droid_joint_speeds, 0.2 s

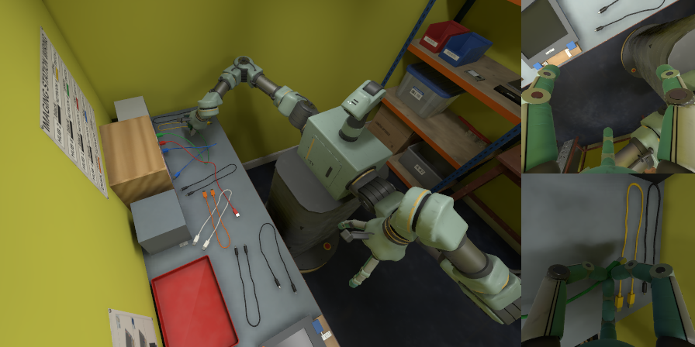R joints 112 78 -116 117 -156 110 -53, 437 -540 843, 24 -49 -84, -59 -76 27, 8, tips 0 -10 132, 12 7 131, -9 6 132. L joints 155 63 -103 114 -114 160 -101, 270 334 1126, 0 0 -100, 0 -100 0, 142, tips 0 82 147, 71 -41 147, -71 -41 147. Torso joints 221. Base. Camera 629 328 1714, -34 -45 -82, -86 49 9

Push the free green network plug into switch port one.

[0.00, 0.00, 0.00, 0.00, 0.00, 0.00, 0.00, 0.96, 0.000, 0.000, 0.000, 0.000, 0.000, 0.000, 0.000, 0.000, 0.000, 0.00, 0.00, 0.00, 0.00, 0.00, 0.00, 0.00, 0.00, 0.000, 0.000, 0.000, 0.000, 0.000, 0.000, 0.000, 0.000, 0.000, 0.000, 0.000, 0.000, 0.00]
